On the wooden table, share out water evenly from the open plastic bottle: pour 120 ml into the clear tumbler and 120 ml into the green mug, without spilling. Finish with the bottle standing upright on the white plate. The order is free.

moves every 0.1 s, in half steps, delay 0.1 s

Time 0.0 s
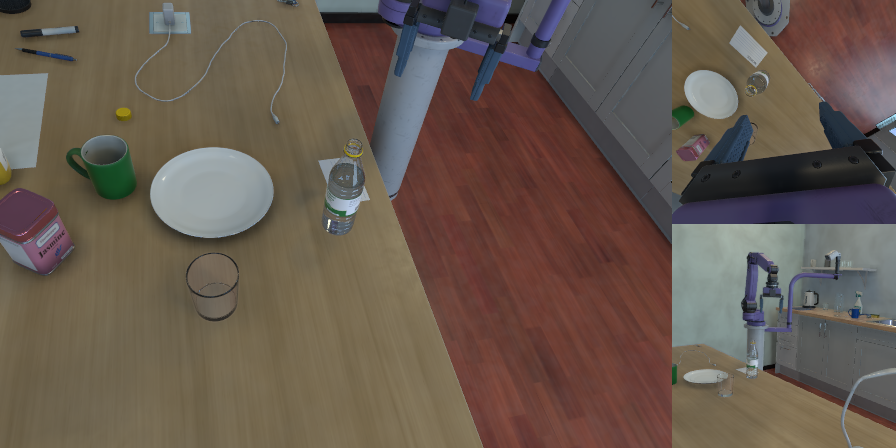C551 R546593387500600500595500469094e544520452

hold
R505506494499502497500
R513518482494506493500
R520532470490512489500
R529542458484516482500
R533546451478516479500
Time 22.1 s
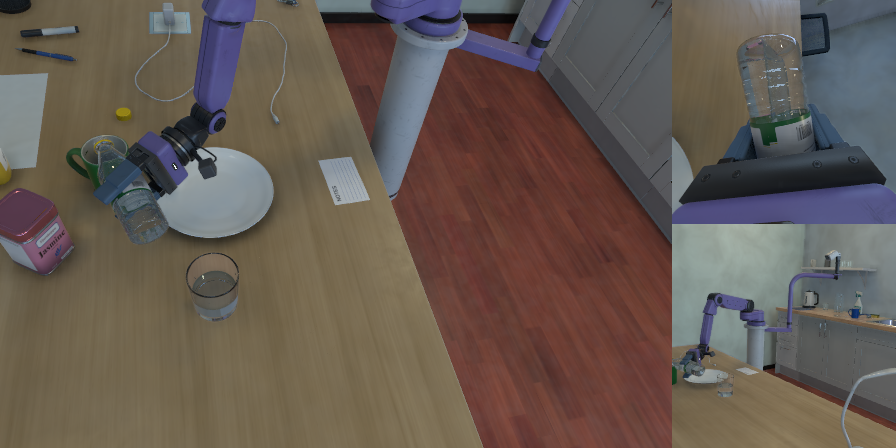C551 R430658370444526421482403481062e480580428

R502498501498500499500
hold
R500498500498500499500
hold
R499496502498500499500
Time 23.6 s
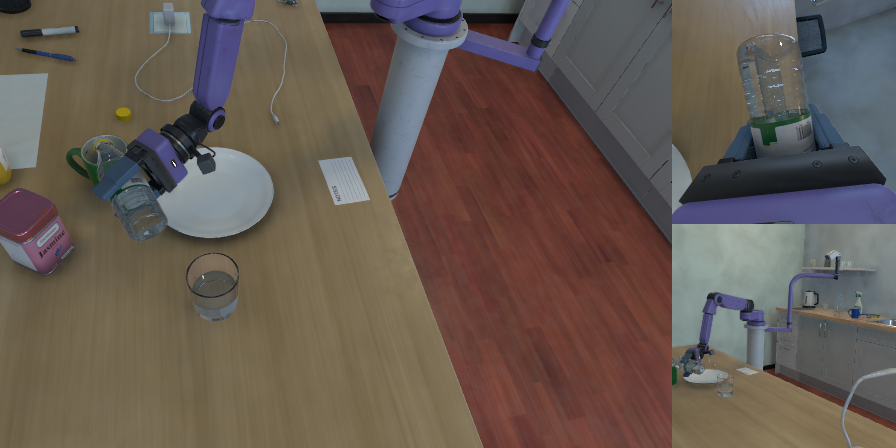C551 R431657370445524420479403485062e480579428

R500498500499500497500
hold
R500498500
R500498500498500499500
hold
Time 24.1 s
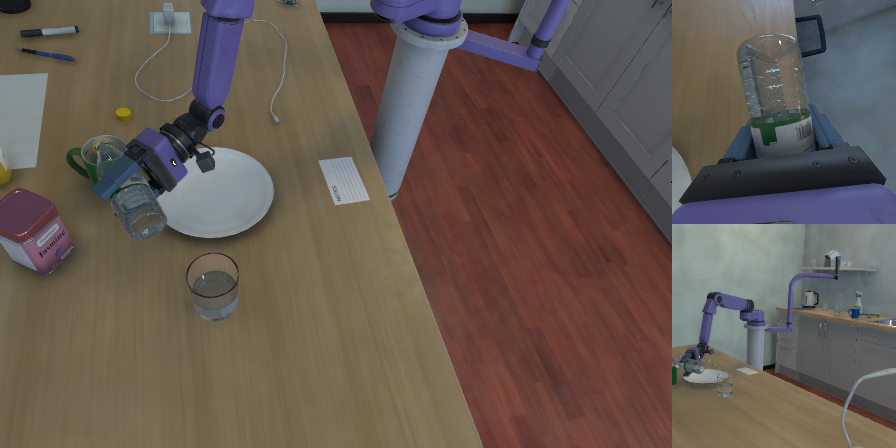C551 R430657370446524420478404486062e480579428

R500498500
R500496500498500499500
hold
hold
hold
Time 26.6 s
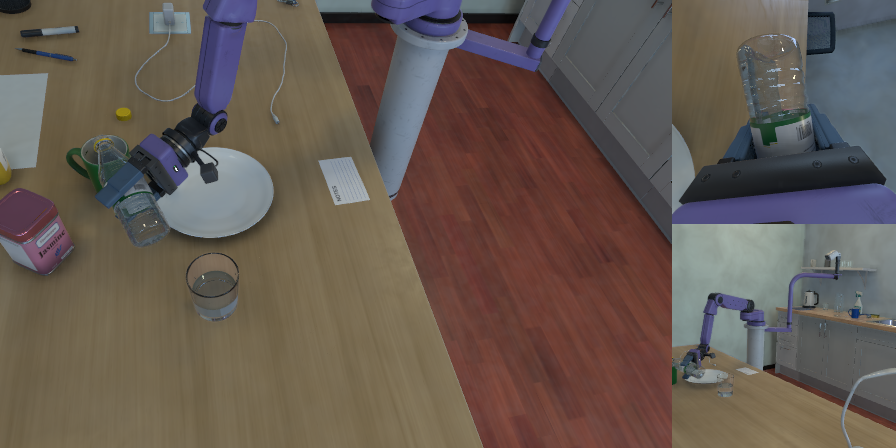C551 R430661371443530423488405472062e481580427

R511486516524502515500
R514484517529502519500
R514484517530500520500
R513484519530502520500
R515484520529502519500
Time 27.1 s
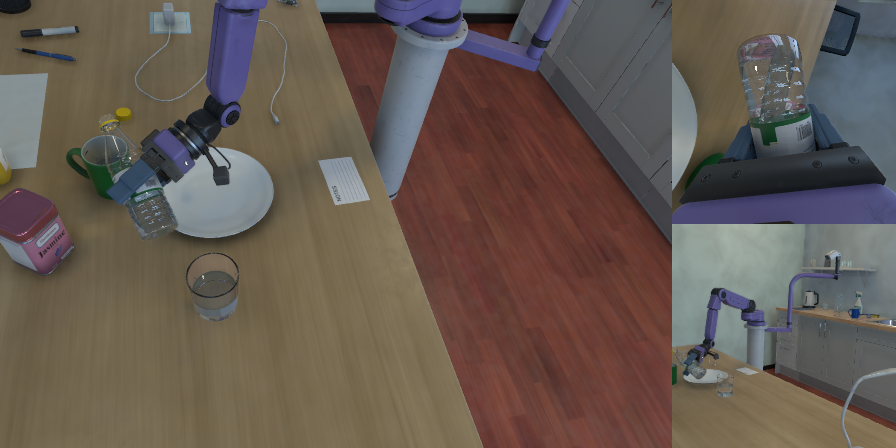C551 R433658375436538433503414449062e485572425

R515484520529502519500
R514486522530502520500
R514486522530504520500
R515488524530504520500
R518488523530504520500
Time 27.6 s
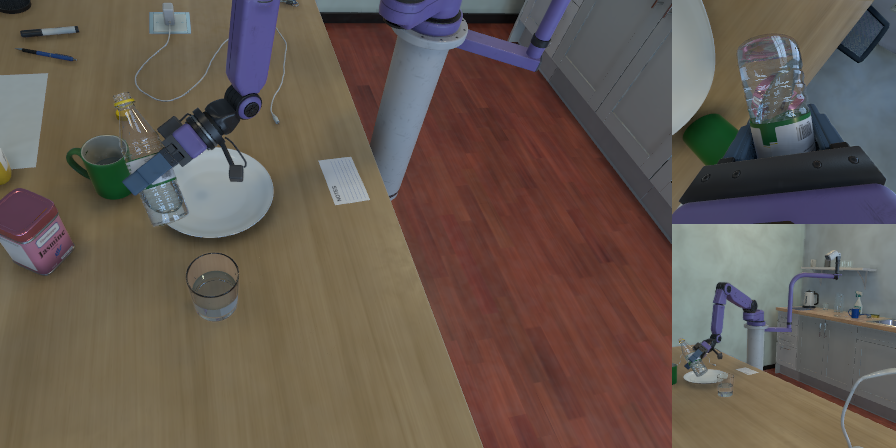C551 R437654381427542446516435426062e492564422

R517490525529504519500
R519490526529504519500
R520492529531506518497
R522494529531508518500
R525498533531506518500
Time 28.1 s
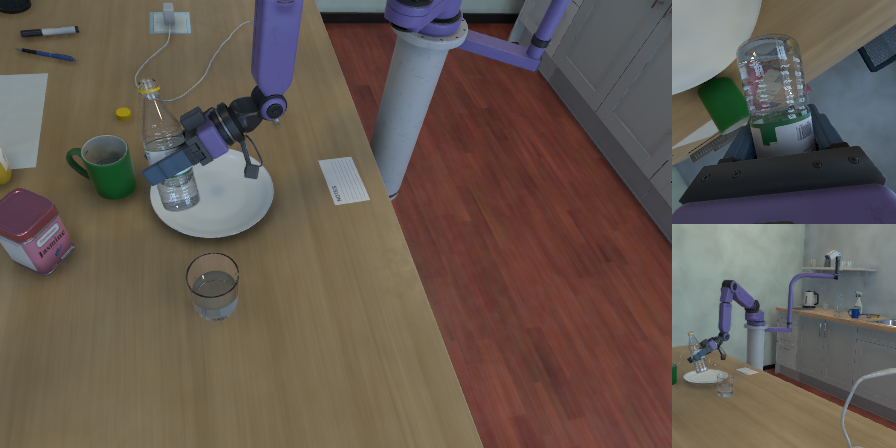C551 R443651388417541462523463410062e498561418

R528504535530506516500
R532518541528508515500
R534530541527508514500
R532540536522506510500
R525546528513506506500
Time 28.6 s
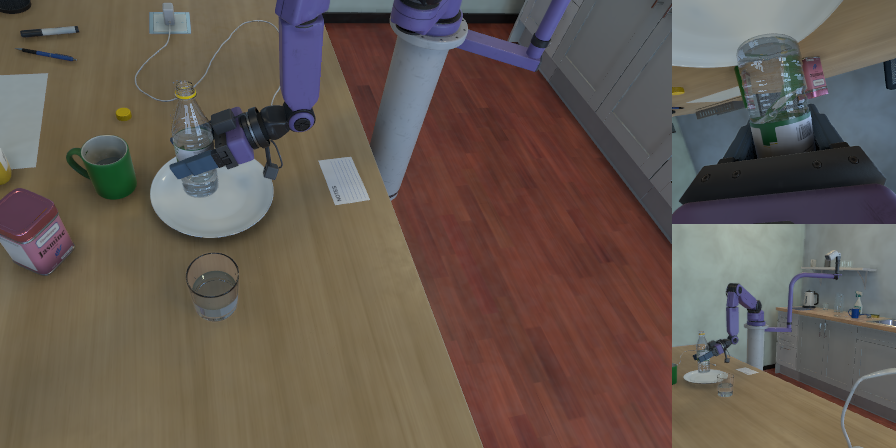C551 R451655399409536479520493402062e503567411

R514540517
R506530507502500501500
R501516503
hold
hold
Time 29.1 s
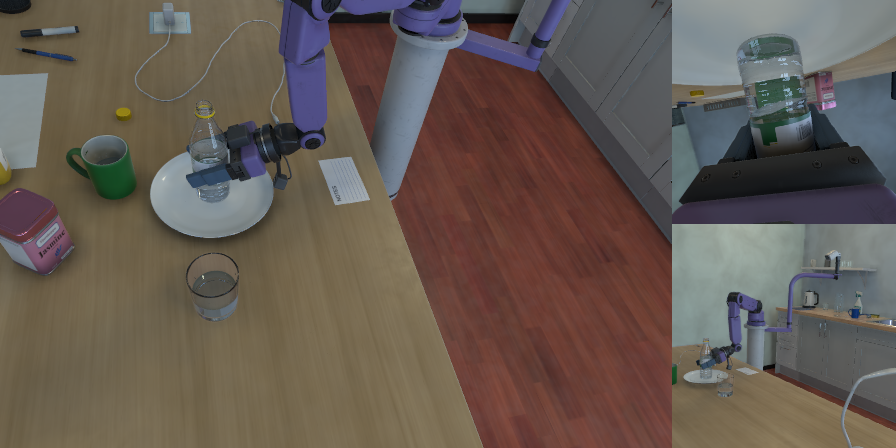C551 R454664403408534483518500402062e502577407

hold
hold
hold
R500502500
R500508500
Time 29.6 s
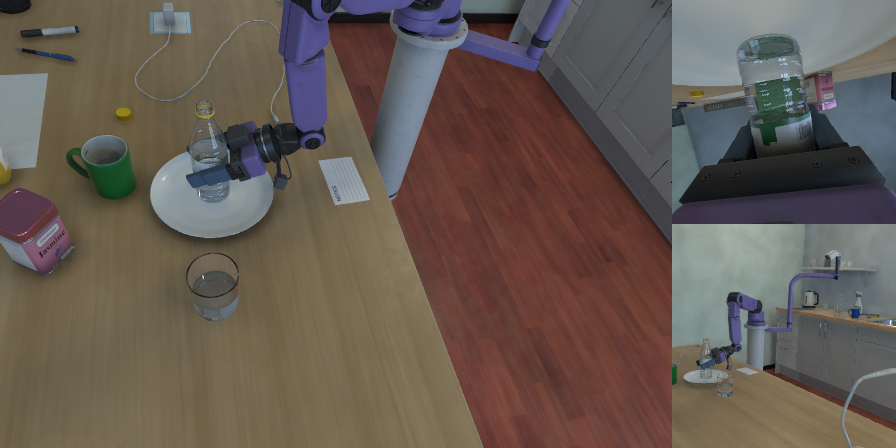C551 R454664403408535483518500402062e502577407

R501510498
R501510498
R500512500
R502500501
hold
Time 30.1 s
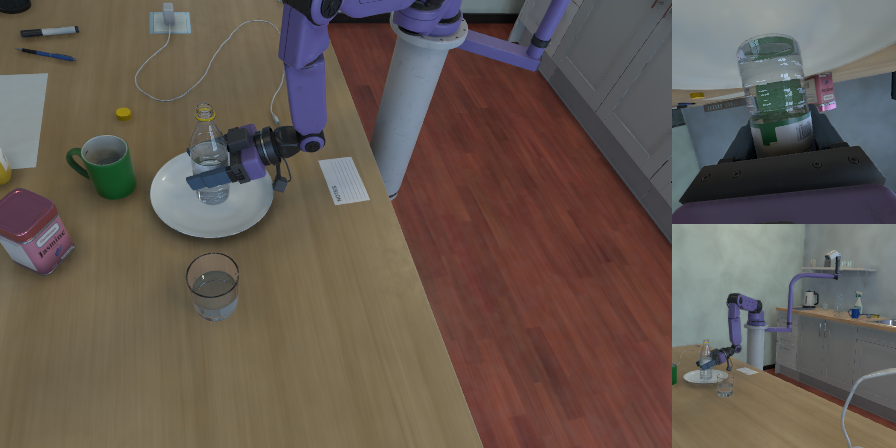C551 R454665403407534483518500402062e502579407

hold
hold
hold
hold
R500500500500500500532
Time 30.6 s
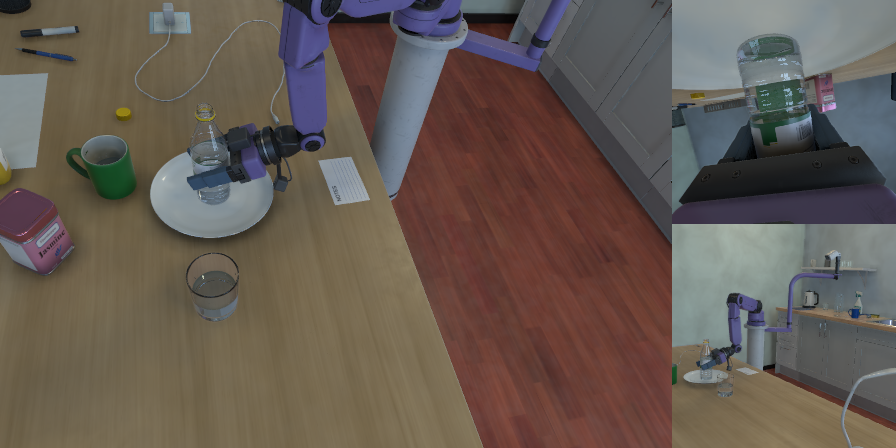C551 R455665403408535483518500402062e502578407

hold
hold
hold
hold
hold
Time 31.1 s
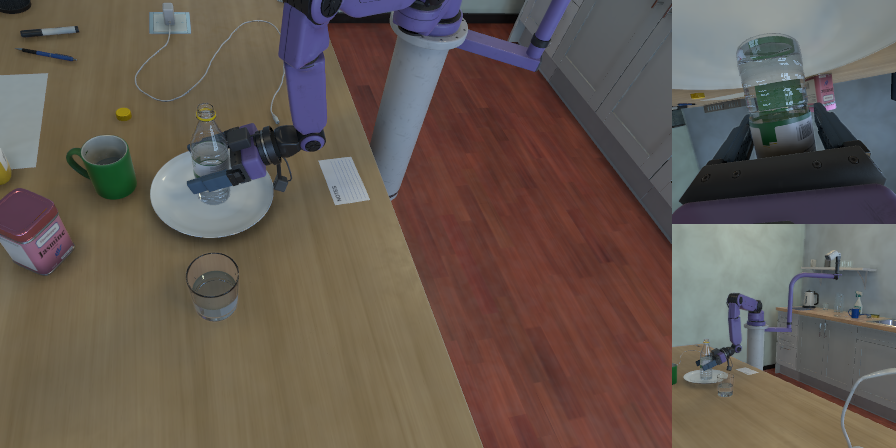C551 R455665403408535483518500402094e502578407

R506498501
R518494504
R539488506
R557480510
R569472511
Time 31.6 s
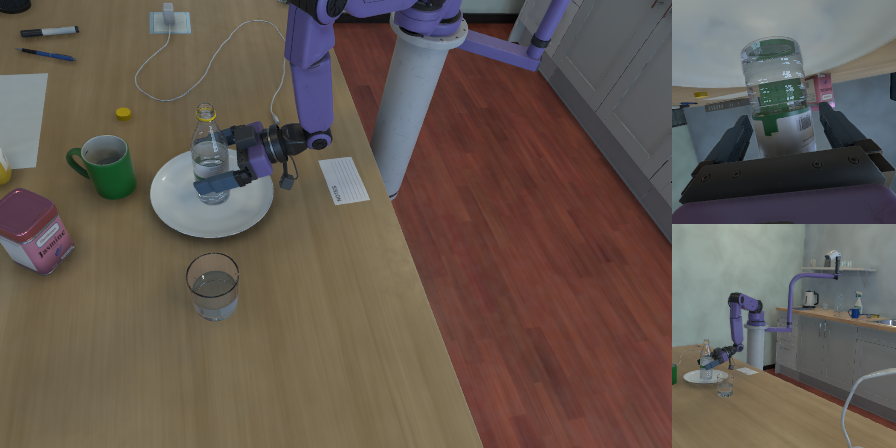C551 R459664404408535483518500402094e505577405

R575464514
R567464512
R547470508
R527480503
hold
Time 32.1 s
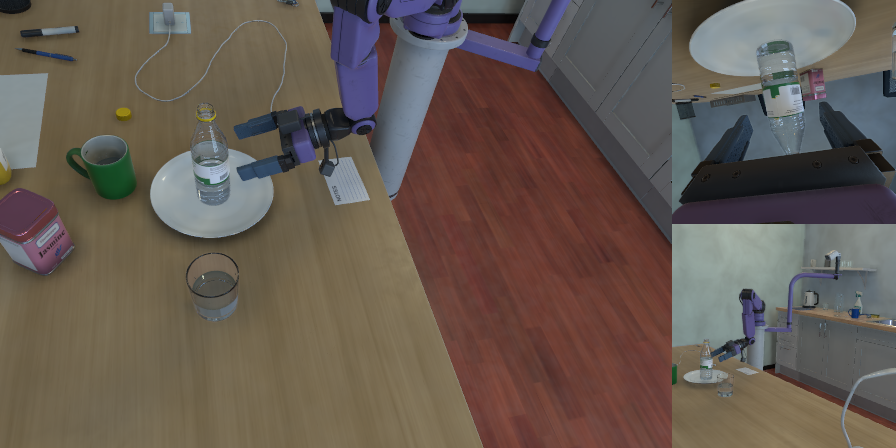C551 R477655407408535483518500402094e518571399

hold
R500500500
hold
hold
hold
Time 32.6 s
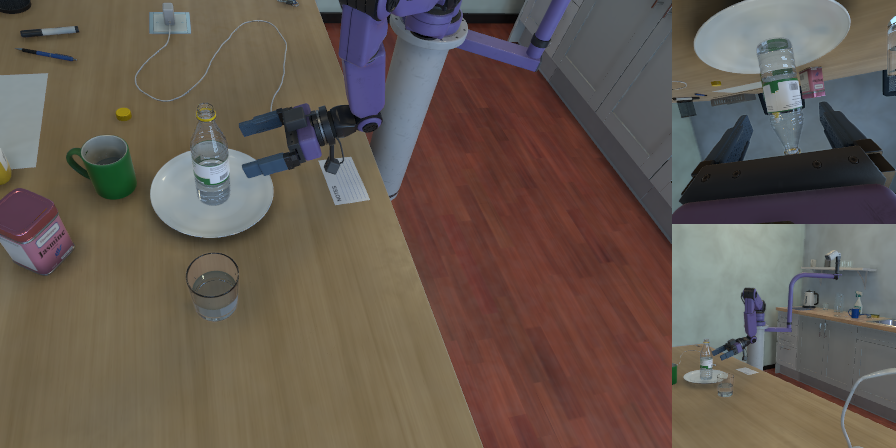C551 R478654407408535483518500402094e520570399

hold
hold
hold
hold
hold
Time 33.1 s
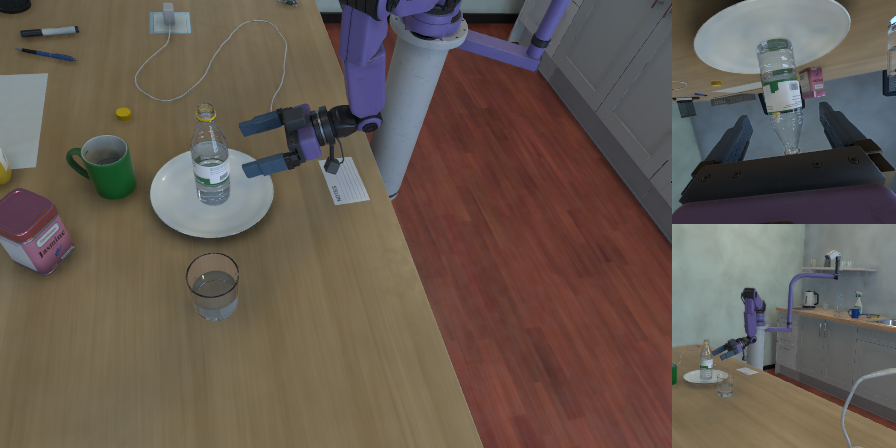C551 R478654407408535483518500402094e520570399

hold
hold
hold
hold
hold
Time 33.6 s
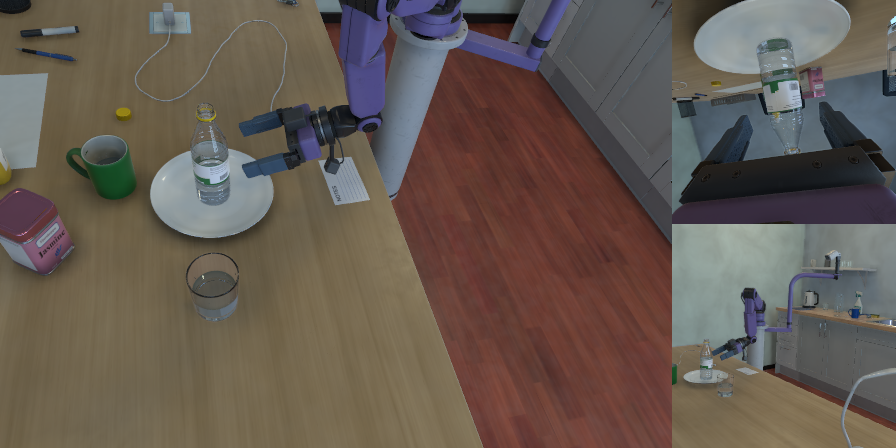C551 R478654407408535483518500402094e520570399

done
